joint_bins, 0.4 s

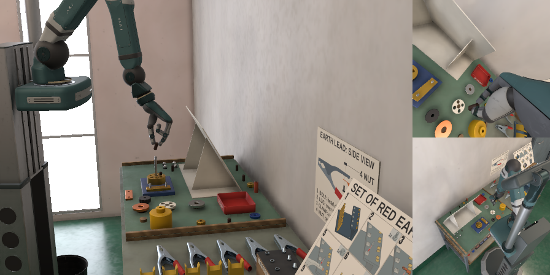R joints 10 31 141 -18 -18, 420 -63 247, -19 -16 -97, 98 8 -21, 1, tips 15 36 124, 16 59 125, 7 45 63. Torso joints 863. Base. Camera 670 -1696 685, -5 97 -25, 100 5 -1

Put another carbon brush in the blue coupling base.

75 128 129 127 128 0 128 128 128 128 128 128 128 128 128 128 128 128 128
